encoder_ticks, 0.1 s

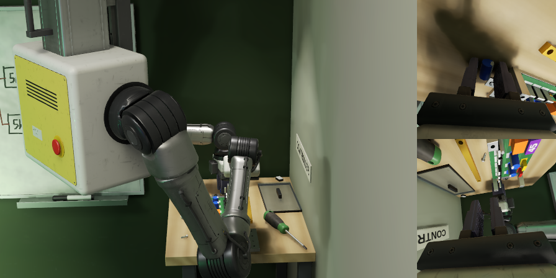R joints 19 7 -36 111 27 -81 -9, 473 23 133, 38 53 -75, -81 59 0, 15. L joints 45 28 -58 75 52 -86 -163, 566 207 19, -1 -1 -100, -36 -93 1, 29. Torso joints 456. Base. Camera -624 -1296 884, 56 75 -34, 80 -61 -2
2268,2132,1639,3312,2355,1127,1947,15,2564,2365,1384,2904,2638,1068,189,29,456,0,0,2048

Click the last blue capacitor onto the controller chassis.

2268,2132,1639,3312,2356,1127,1947,15,2561,2362,1382,2895,2634,1077,186,29,456,0,0,2048
